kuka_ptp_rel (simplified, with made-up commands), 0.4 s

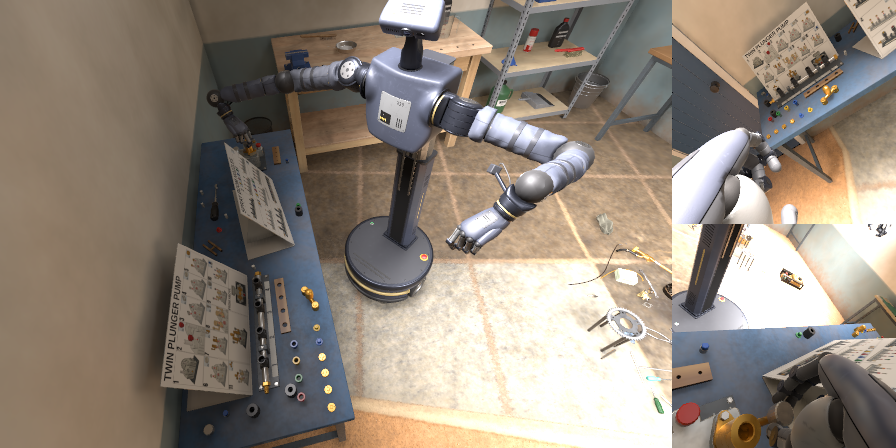R joints 40 69 -32 45 102 -107 -122, 396 -604 962, 0 0 -100, -7 100 0, 19, tips 15 30 124, 23 63 125, 7 64 125, -9 40 60, -21 40 54. L joints 110 100 -94 109 104 -71 -19, 420 460 1153, 0 0 -100, -88 48 0, 23, tips 17 -21 106, 16 -73 108, 6 -44 74, -10 -40 66, -21 -39 60. Torso joints 772. Base. Camera 998 564 1860, -45 -45 -77, -68 73 -4

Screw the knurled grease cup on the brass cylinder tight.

R: PTP_REL {A1 -25.97, A2 19.34, A3 -3.54, A4 19.51, A5 34.52, A6 38.14, A7 25.26}
R: GRIP(3.0)
R: SET_thumb({thumb_x 0.2, thumb_y 6.2, thumb_z -3.0})
R: SET_index({index_x -0.2, index_y -2.5, index_z -0.8})
R: SET_middle({middle_x -0.6, middle_y -2.2, middle_z -1.0})
R: SET_ring({ring_x 0.0, ring_y 0.9, ring_z -1.7})
R: SET_little({little_x -0.3, little_y 1.0, little_z -1.9})
L: PTP_REL {A1 -0.14, A2 -0.13, A3 -0.17, A4 -0.21, A5 0.01, A6 0.22, A7 -0.14}
L: GRIP(22.9)
